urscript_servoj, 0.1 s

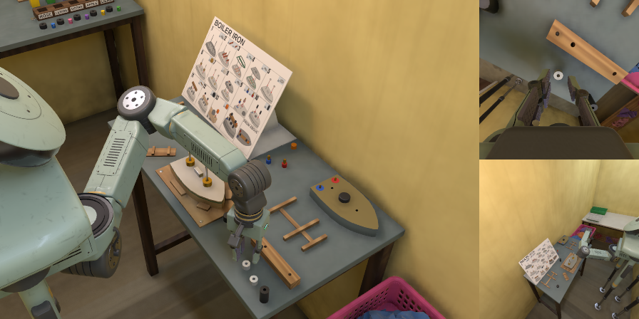R joints -49 108 76 130 67 89 66, 552 -119 55, 0 1 -100, 52 -86 -1, 31. Torso joints 604. Base. Camera 122 -726 1023, 41 62 -67, 83 -55 0
servoj([-0.8525, 1.8929, 1.3204, 2.2609, 1.1672, 1.5587, 1.1531])
rq_move(188)
set_torso([0.604])
set_base([0.000, 0.000, 0.0000])

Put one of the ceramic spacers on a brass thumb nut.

servoj([-0.8527, 1.8821, 1.3428, 2.2741, 1.1894, 1.5449, 1.1475])
rq_move(180)
set_base([0.000, 0.000, -0.0002])
